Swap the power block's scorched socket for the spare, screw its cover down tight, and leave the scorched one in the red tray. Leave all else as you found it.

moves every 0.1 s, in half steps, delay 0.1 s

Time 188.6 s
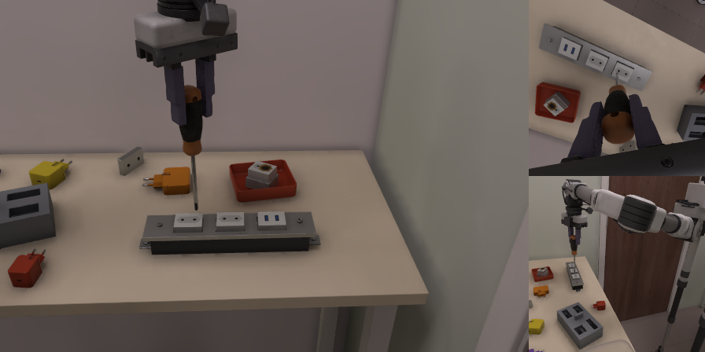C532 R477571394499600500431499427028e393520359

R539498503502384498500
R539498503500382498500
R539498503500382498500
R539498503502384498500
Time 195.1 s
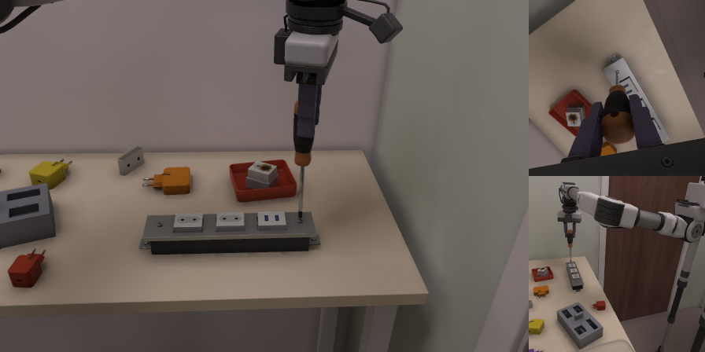C532 R513575396500600500486500401028e426524370

R500500502500376498500
R498500502502376498500
R498498502500378500500
R498500500500378500500
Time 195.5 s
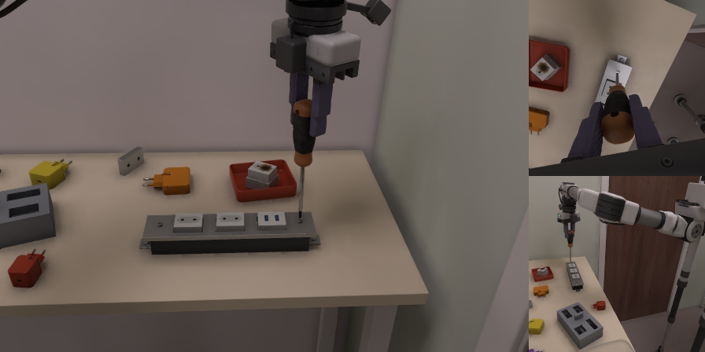C532 R513575397500600501567500426028e426521369

R498500500500378500500
R498500500500378498500
R496500501500378498500
R496500501500376500500
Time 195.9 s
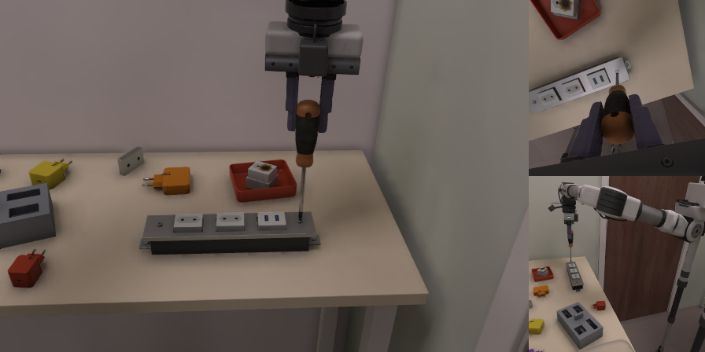C532 R513576397500600500600500504028e427517368

R498500498500376500500
R500498498500378500500
R498500498500378500500
R498498498500378500500
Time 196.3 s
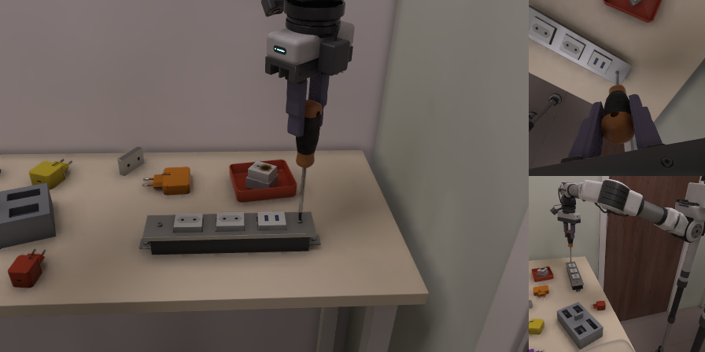C532 R513575397499600500561500579028e427512367

R498500498500386498500
R500498498500426498500
R500500498500470500500
hold
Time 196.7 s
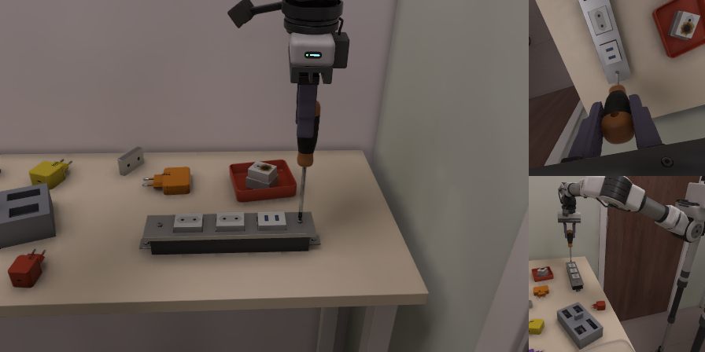C532 R512575396500600499500501600028e427508365

R500500500
R500500502500500500500
hold
hold
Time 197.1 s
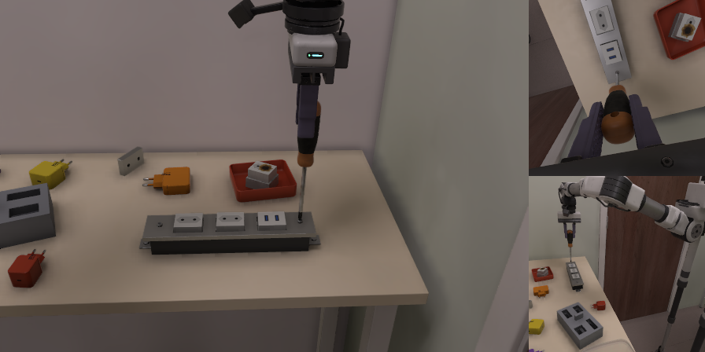C532 R512576396500600499499501600028e427507365

R500508500e499510504
R500514500500508500500
R500512502500548500500
R501510504500592500500
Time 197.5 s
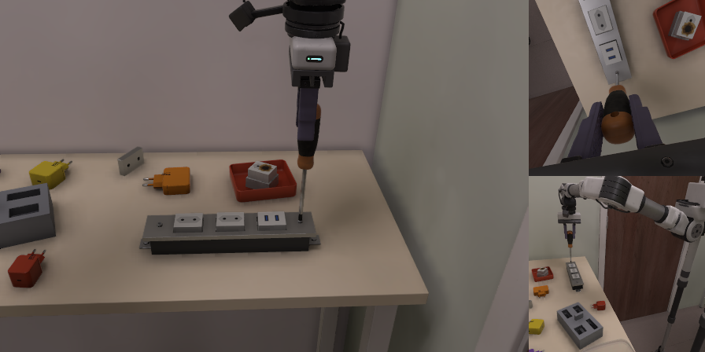C532 R512577396500600500512500599028e427510366

R501510504500618500500
R501510504500624500500
R503510504500624500500
R503510504500624502500
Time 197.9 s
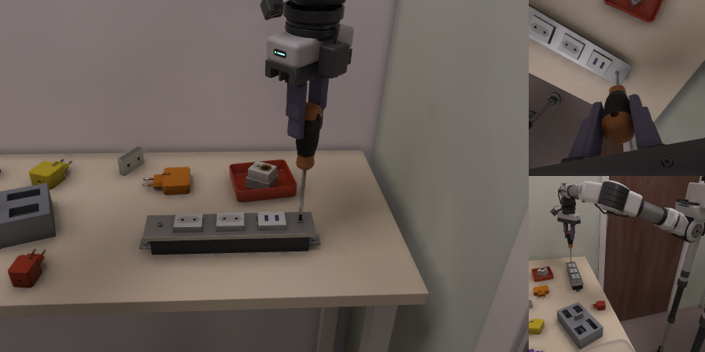C532 R513577397500600499582500557028e427514367

R502510502502624502500
R502510502502624500500
R502510502500624500500
R502510502500624500500
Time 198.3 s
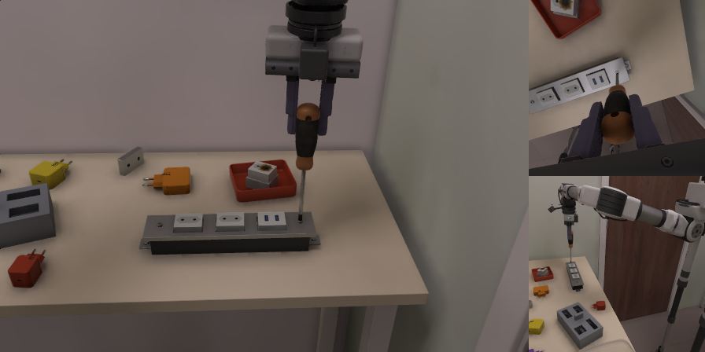C532 R513577397500600500596500473028e427518368

R502510500502624502500
R502510500502624500500
R502510500500624500500
R502510500500624500500
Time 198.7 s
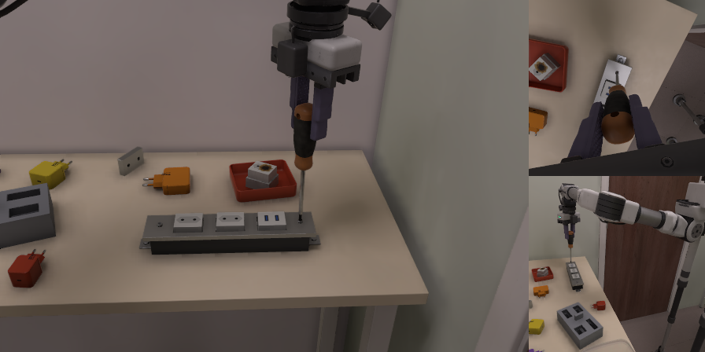C532 R514577396500600500550500414028e427521369

R502510498502624500500
R500510498502624500500
R500510500500624500500
R498510500500624500500
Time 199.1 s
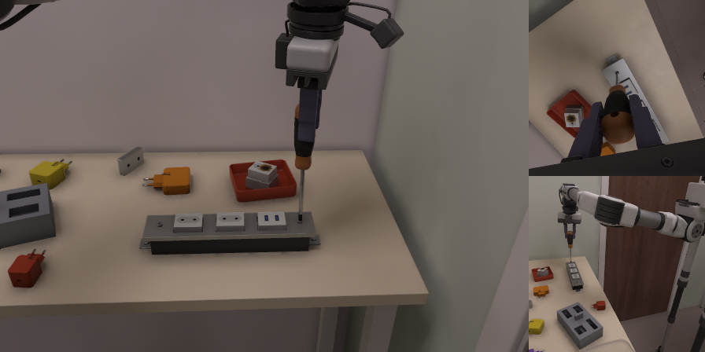C532 R514577396500600500466500406028e427524370

R498510500500624500500e494524503
R498510500502624500500
R498510500500624500500
R498510502500616500500
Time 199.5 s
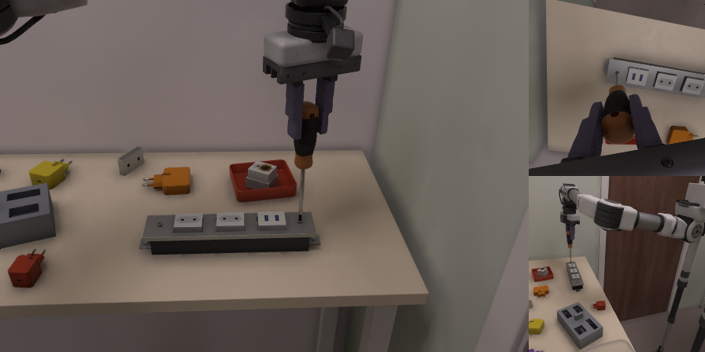C532 R513577395500600500406500466028e426527370

R498510502500576500500
hold
R500510500502506500500
hold
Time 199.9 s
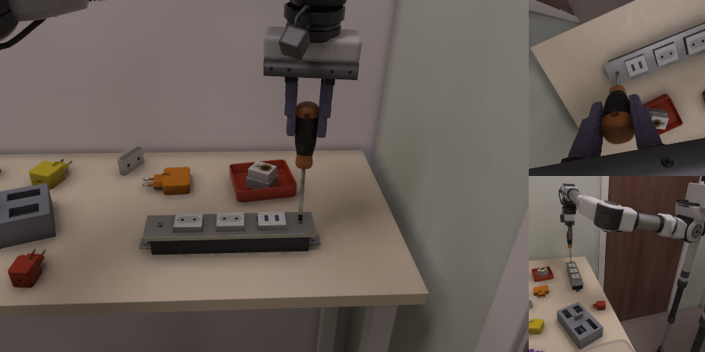C532 R513577395500600499400500509028e426528370

R500510502
R500508502
R500500502
R500490502500492502500
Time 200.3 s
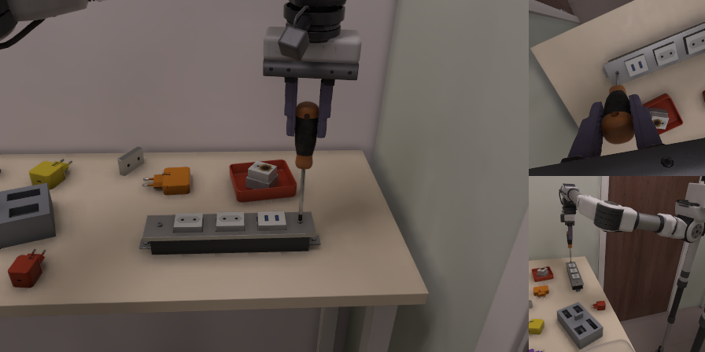C532 R513577395500600500400500510028e426528370

R500488502500452500500
R502492500502408500500
R502498500502384500500
R504500501500378500500
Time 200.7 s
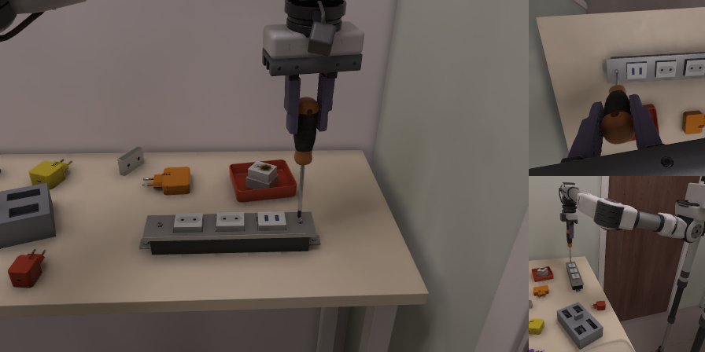C532 R513575396500600500410500457028e426526370

R504500501500378498500
R502500502500378498500
R500500502500378498500
R501500504500376498500
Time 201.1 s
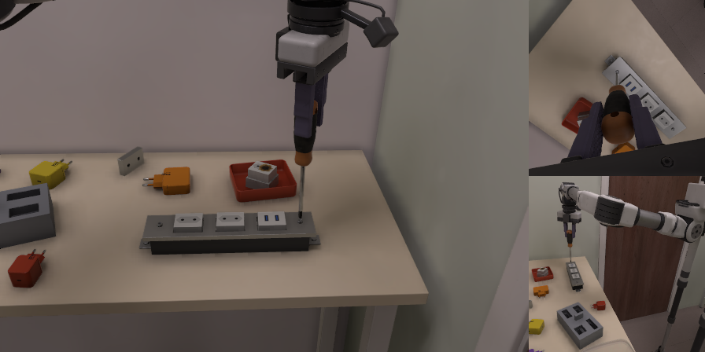C532 R514575396500600500465500406028e427523370

R501500504500378500500e500490498
R500498502500378500500
R500500502500378500500
R498500502502376500500
